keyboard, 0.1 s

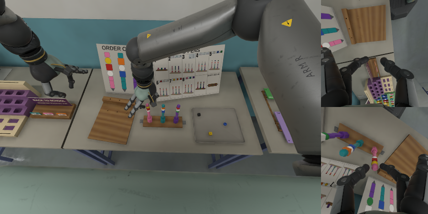R -61 567 359, 0 100 -1, -87 -1 -50, 24, tips 0 -21 145, 23 99 133, 0 20 147, -23 98 133. L -360 427 336, 1 100 0, -33 0 -94, 27, tips 0 23 144, 23 -100 131, 0 -22 146, -23 -102 129. Base. Head 2 59. Camera 760, 0 86 52, 100 0 0

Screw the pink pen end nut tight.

R> q11
